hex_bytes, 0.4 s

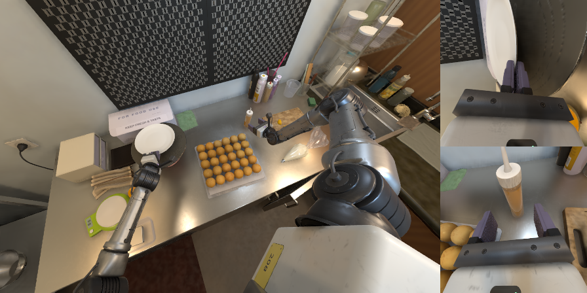R 218 729 572, -51 32 80, 85 0 53, 70. L -311 633 311, -19 47 86, 10 88 -46, 5. Base. Head -52 61. Camera 1641, 0 87 49, 100 0 0

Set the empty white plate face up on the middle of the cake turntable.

80080080080080080042280F8D986C800800800D27800800800800800
